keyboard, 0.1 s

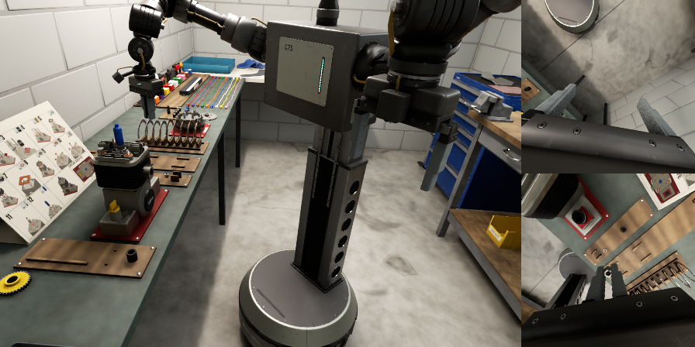R -352 370 1034, 0 100 0, -84 0 55, 12. L 203 214 429, 0 100 0, 63 0 -78, 110. Base. Camera 1442, 2 49 87, 100 -5 0

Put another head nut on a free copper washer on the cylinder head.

R> a6 r9 s20 q10 x12
